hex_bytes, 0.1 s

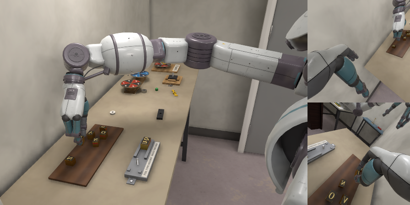R -239 443 616, -1 100 0, -6 0 -100, 7, tips 21 38 153, 24 78 154, 9 54 81. L -309 254 238, 0 100 0, 77 0 -63, 119, tips 21 14 152, 30 -130 154, 6 -130 154. Camera 519, 0 46 89, 100 1 0

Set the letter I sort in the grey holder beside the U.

8DF8167D380C7FF685FFF80080080080080080080080D7F7800800800800800800000800800800800800800800800800
